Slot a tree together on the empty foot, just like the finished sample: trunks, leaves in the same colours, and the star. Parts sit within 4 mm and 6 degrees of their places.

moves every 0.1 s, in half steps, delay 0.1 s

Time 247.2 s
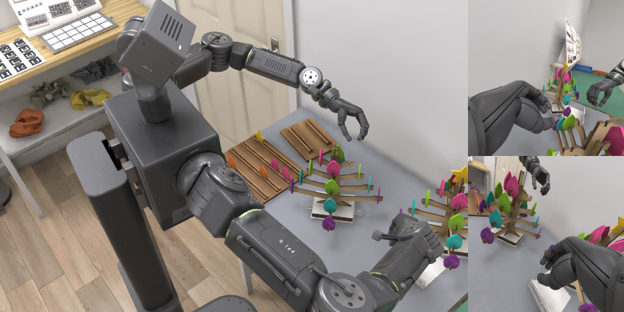C542 R569745433478596519538490592014t510528604i518554605m504554605r490561602l477563592e522680354 L557722504504563422401513505015t510473604i517446605m504446605r489439602l477437592e464683567

L430498526480458487500e429476540
L426508524483456489500e438472533
L424512523484456492500
L422520524486454493500
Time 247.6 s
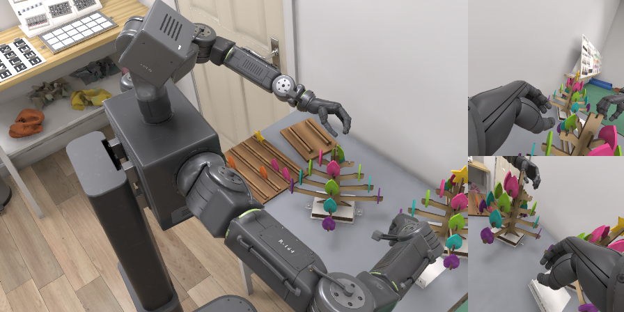C542 R569745433478596519538490592014t510528604i518554605m504554605r490561602l477563592e522680354 L547721509528554420404520480015t510473604i517446605m504446605r489439602l477437592e452678574

L418530527488454496500
L411542527493452501500
L405554529497454505500
L403566530504458514500
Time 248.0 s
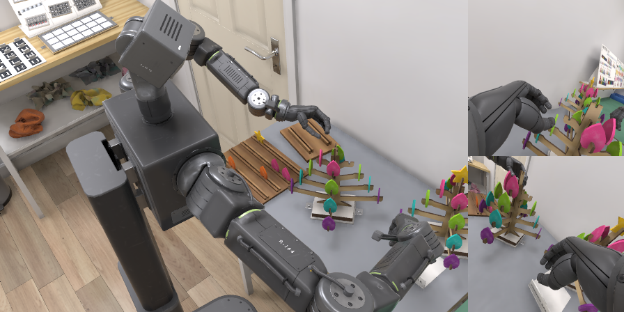C542 R569745433478596519538490592014t510528604i518554605m504554605r490561602l477563592e522680354 L535725513549547427413520455015t510473604i517446605m504446605r489439602l477437592e443677578

L402576532511464522500
L402580536516470529500
L404582540519478533500e447514506
L410576541519484533500e445512505
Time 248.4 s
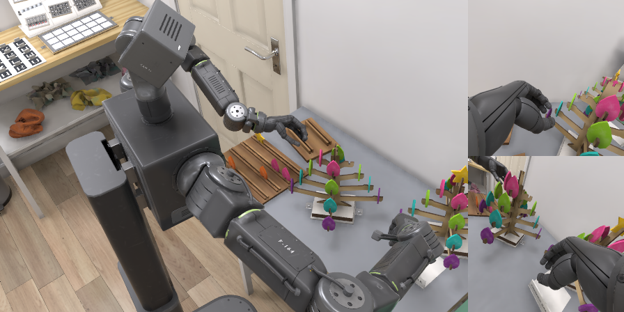C542 R569745434478596519538490592014t510528604i518554605m504554605r490561602l477563592e522680354 L520736519559555441424515437015t510473604i517446605m504446605r489439602l477437592e435680579

L419568538516490529500e442514503
L429558535512494520500e438516501
L441548534
L453538529503498506500
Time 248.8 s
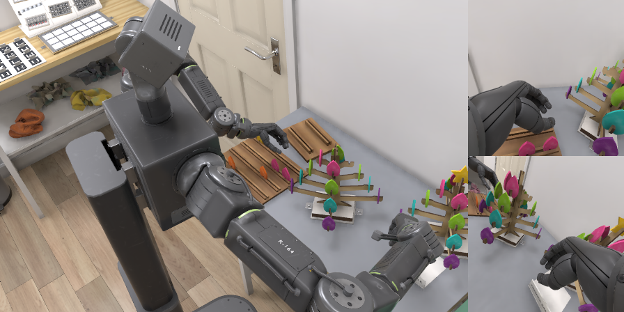C542 R569745434478596519538490592014t510528604i518554605m504554605r490561602l477563592e522680354 L507748525554569451427509433015t510473604i517446605m504446605r489439602l477437592e426683580

L465528524
L476518515e471506498
Le481510497
hold
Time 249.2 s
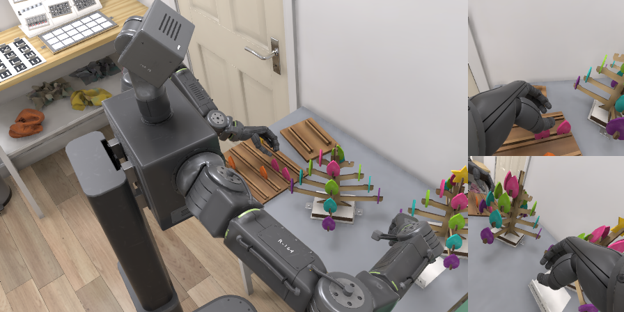C542 R569745434478596519538490592014t510528604i518554605m504554605r490561602l477563592e522680354 L501754529552571452427508432015t510473604i517446605m504446605r489439602l477437592e419684580

hold
hold
hold
L506512492
L517526482
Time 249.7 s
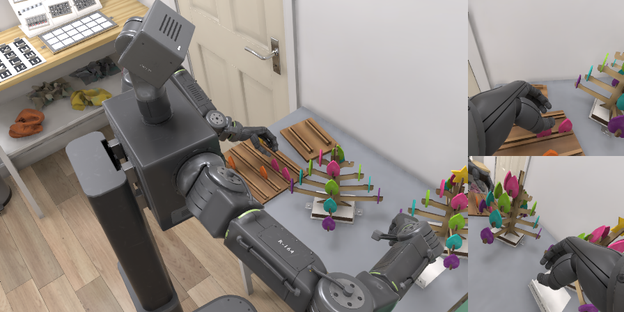C542 R569745434478596519538490592014t510528604i518554605m504554605r490561602l477563592e522680354 L500754530552571452427508432015t510473604i517446605m504446605r489439602l477437592e417685579

L527544471
L531554467
L530558468
L526554473503500499500
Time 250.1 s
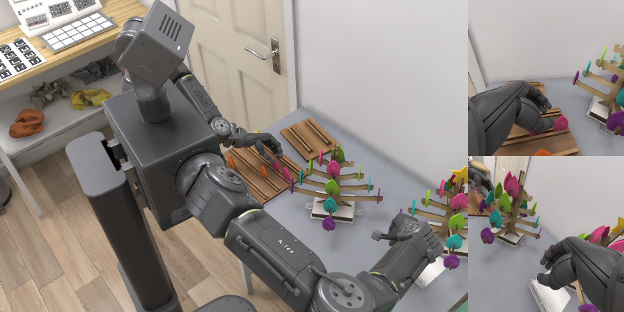C542 R569745434478596519538490592014t510528604i518554605m504554605r490561602l477563592e522680354 L504760526552571452427508432015t510473604i517446605m504446605r489439602l477437592e424690578

L517546480
L511536488
L506522494500500500500
hold
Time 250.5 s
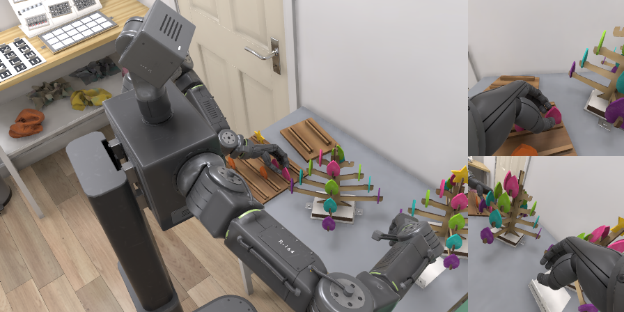C542 R569745434478596519538490592014t510528604i518554605m504554605r490561602l477563592e522680354 L508768523552571453427509432015t510473604i517446605m504446605r489439602l477437592e431696576

hold
hold
hold
Lt501492499i500506500m500507500
hold
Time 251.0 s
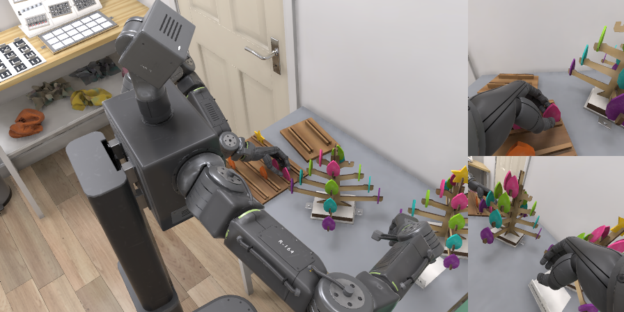C542 R569745434478596519538490592014t510528604i518554605m504554605r490561602l477563592e522680354 L508769522552571453427508432014t510473604i517446605m504446605r489439602l477437592e432697575

Lt501494500i500506500m500506500
Li500504500
Lt500498500m500503500
Lt501496499m500504499
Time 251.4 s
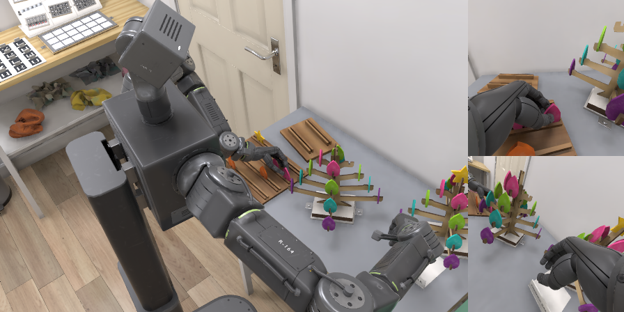C542 R569745434478596519538490592014t510528604i518554605m504554605r490561602l477563592e522680354 L508769522552571453427508432002t511467604i517452605m503452606r489439602l477437592e432697575

Lt501494498i500503500m500505499
Lt501492497m500505498
Lt502491497i501504500m500506498
Lt502490496i501504499m500506497
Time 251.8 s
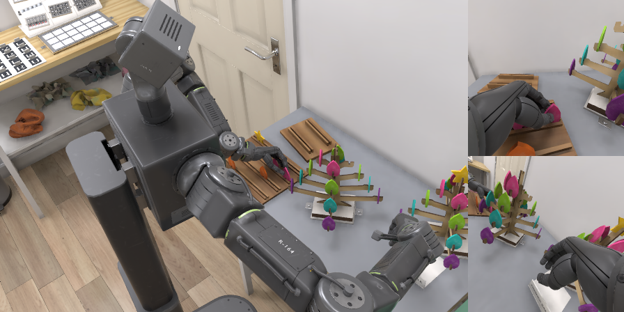C542 R569745434478596519538490592014t510528604i518554605m504554605r490561602l477563592e522680354 L508769522552571453427508432000t512466604i518453606m503453606r489439602l477437592e432697575

hold
hold
L498496499
L498492499
L497488501e505490503
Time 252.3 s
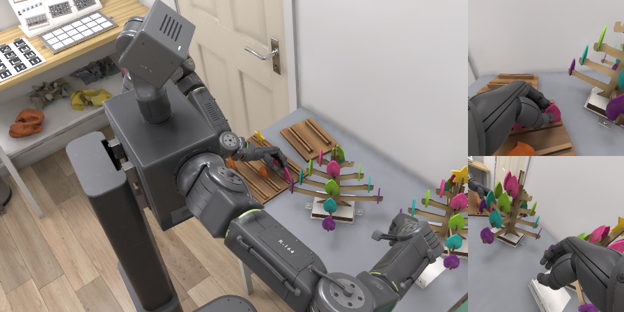C542 R569745434478596519538490592014t510528604i518554605m504554605r490561602l477563592e522680354 L508769522552571453427508432000t512465604i519453606m503453606r489439602l477437592e432697575

L497486501
L497482501
L498476499
L501454498
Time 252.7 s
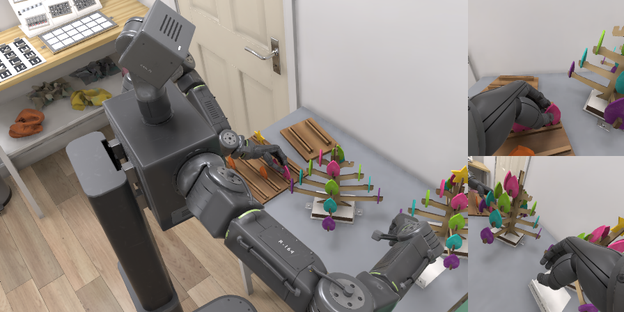C542 R569745434478596519538490592014t510528604i518554605m504554605r490561602l477563592e522680354 L508767522552571453427508432000t512465604i519453606m503454606r489439602l477437592e433696576

L506430497499502497500
L518404491498506490500
L530388486498512483500
L548382478497520476500
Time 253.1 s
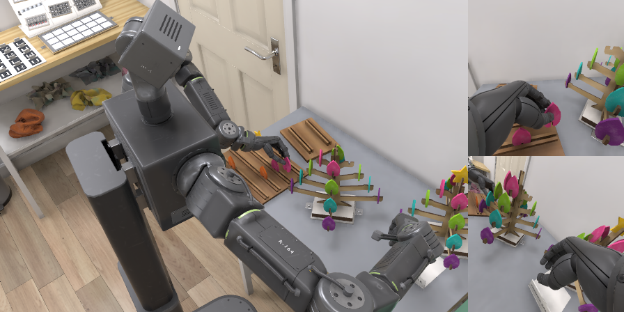C542 R569745434478596519538490592014t510528604i518554605m504554605r490561602l477563592e522680354 L510756521553570452426510434000t512465604i519452606m503454606r489439602l477437592e431691578

L564384473497526471500e519456508
L577390466497534471500e535458503
L587396464499540477500e547454500
L588406463501544485500
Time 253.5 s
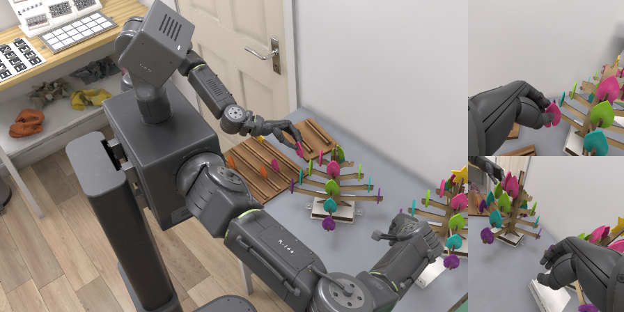C542 R569745434478596519538490592014t510528604i518554605m504554605r490561602l477563592e522680354 L521737517554561443419520445000t512465604i519452606m503454605r489439602l477437592e433684579

L586412466504546493500
L579418467504548500500e573422486
Re500500500 L575422470506548506500e577406479
L570426471508548511500t499500500i498501499m501499500e578402471
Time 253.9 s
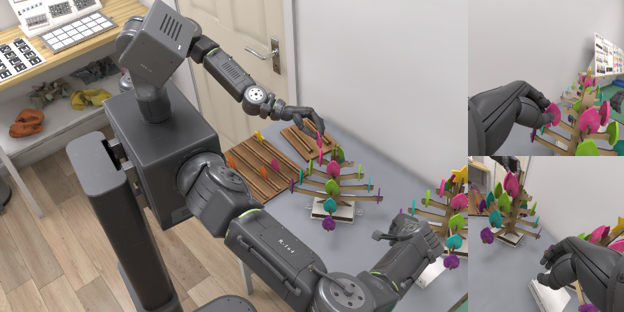C542 R569745434478596519538490592014t510528604i518554605m504554605r490561602l477563592e522680354 L534724511540560431409524467000t512465604i519452606m503454605r489439602l477437592e442675578

L567432472510546515500i497499499e578414464
L567440463512544515500i497498500m502499499e582436457
L564452452511542517500t499498500i498500499e584462452
L556478437511540517500t500497500i500503499m501501498e585498450
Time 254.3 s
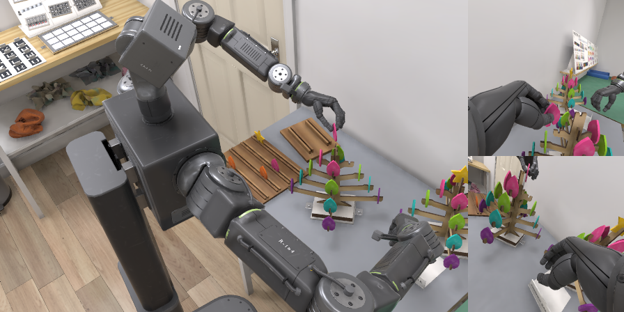C542 R569745433478596519538490592014t510528604i518554605m504554605r490561602l477563592e522680354 L545714505517566427402518493003t512466604i516450606m504452605r489439602l477437592e455661573

L545504429511536517500t500495499i501504499m499503499e584520447
L528526431510526512500t500494498i502505499m498504499e569532455
L514534439t501493497i502507498m498505500e549536467
L505534453502506501500i501508498m499505500e533530477
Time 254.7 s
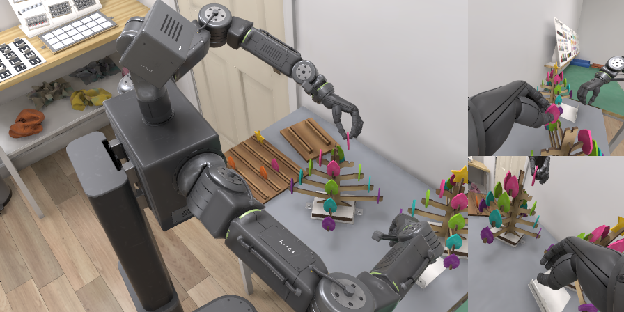C542 R569745433478596519538490592014t510528604i518554605m504554605r490561602l477563592e522680354 L552715494497571430401509513001t511466604i518452606m503453605r489439602l477437592e468662565

L498526465t500494497i500508498m500505500
L497518480m501505499
hold
hold
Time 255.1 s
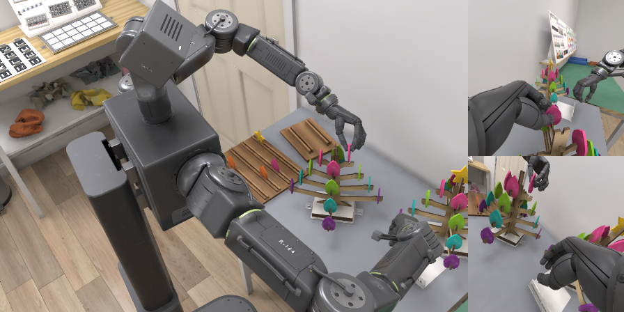C542 R569745433478596519538490592014t510528604i518554605m504554605r490561602l477563592e522680354 L552719489496571430401509515000t511468604i519456605m503455606r489439602l477437592e472665562

hold
L496498500
hold
L496496500502500501500
L498496499505498503500
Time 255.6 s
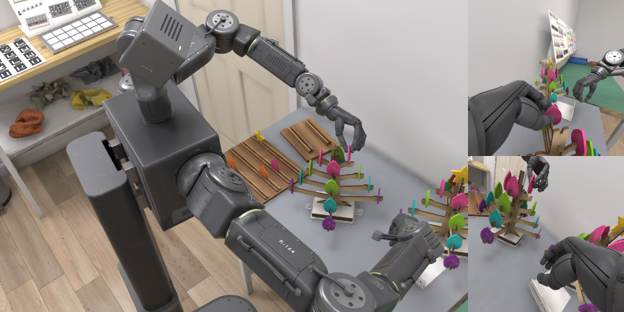C542 R569745433478596519538490592014t510528604i518554605m504554605r490561602l477563592e522680354 L552719489496571430401509514000t511468604i519456605m503455606r489439602l477437592e472665562

L498494499510494503500
L500498500510494503500
L497504501
L497514501
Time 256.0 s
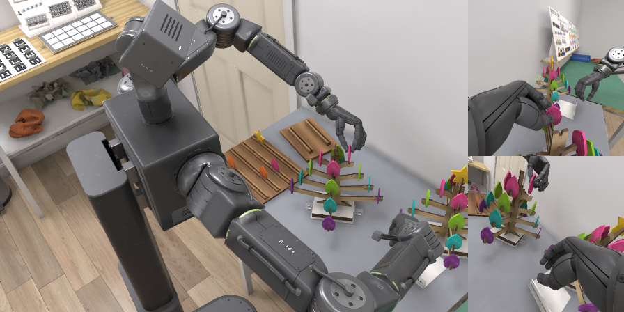C542 R569745433478596519538490592014t510528604i518554605m504554605r490561602l477563592e522680354 L553719488497574433401507512000t511468604i519456605m503455606r489439602l477437592e474660560

L496518503
L497522501
L497520501
L496518500
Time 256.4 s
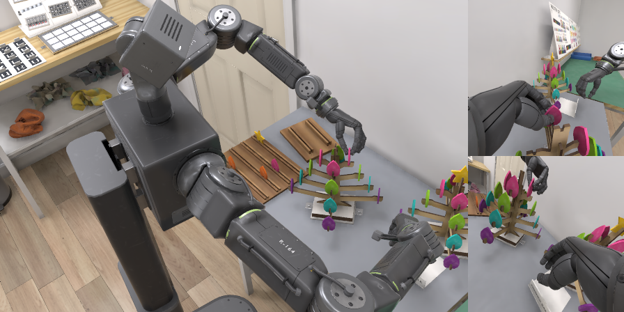C542 R569745434478596519538490592014t510528604i518554605m504554605r490561602l477563592e522680354 L552722489496574433401506512000t511468604i519456605m503455606r489439602l477437592e475661560

L496514500
hold
L497504501
hold
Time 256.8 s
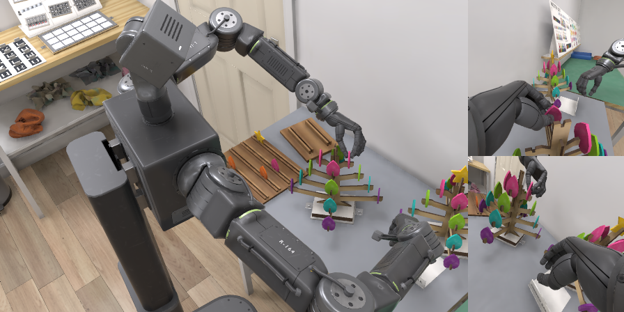C542 R569745433478596519538490592014t510528604i518554605m504554605r490561602l477563592e522680354 L552724489497574433401506512000t511468604i519456605m503455606r489439602l477437592e475662560

hold
hold
Lt499504500i500494501m500493501
Lt498507500m500493500
Lt498509499i499494500
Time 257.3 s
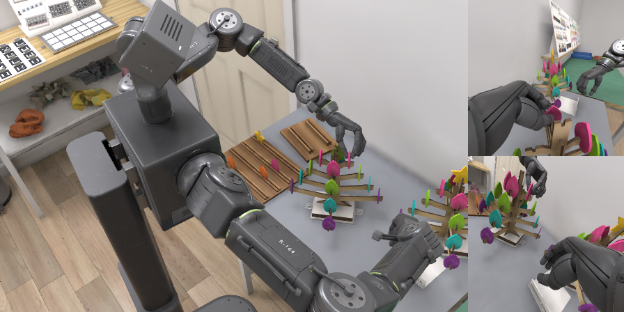C542 R569745433478596519538490592014t510528604i518554605m504554605r490561602l477563592e522680354 L553725489497574433401506512001t511468604i519455605m503454607r489439602l477437592e475663559

Lt499504500i500494500m500494499
Lt500499500i500494500m500497499
Li500496500
hold
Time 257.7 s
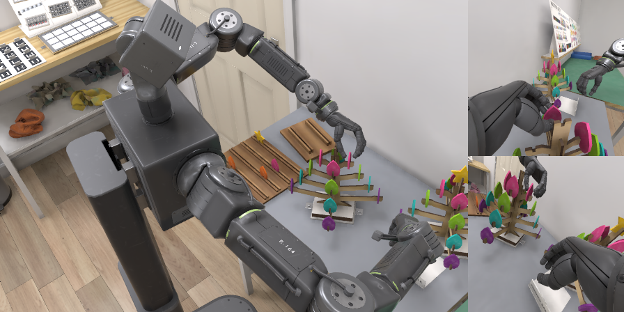C542 R569745433478596519538490592014t510528604i518554605m504554605r490561602l477563592e522680354 L552725489497574433401506512016t509475604i519447606m503446606r489439602l477437592e475663559

hold
Lt500499500i499500500
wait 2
R497480505 L499488515
R496462512 L501480532
R495436527500502500500 L505476559503500499500
